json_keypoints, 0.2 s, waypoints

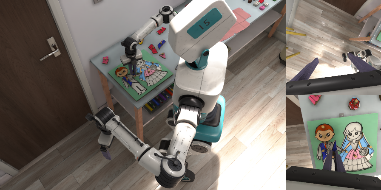R 451 -166 68, -1 0 -100, -74 -67 1, 10. L 349 405 267, 0 0 -100, 0 -100 0, 128. Base. Camera 84 754 1304, 17 -52 -84, -96 -28 -2
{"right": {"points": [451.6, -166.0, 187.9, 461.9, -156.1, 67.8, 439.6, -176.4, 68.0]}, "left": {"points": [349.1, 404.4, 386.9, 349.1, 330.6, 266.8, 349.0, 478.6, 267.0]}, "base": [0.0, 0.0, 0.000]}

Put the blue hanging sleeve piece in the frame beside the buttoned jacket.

{"right": {"points": [468.7, -116.8, 186.7, 476.0, -109.6, 66.7, 461.9, -124.0, 66.7]}, "left": {"points": [349.0, 404.5, 386.5, 349.0, 330.5, 266.5, 349.0, 478.5, 266.5]}}
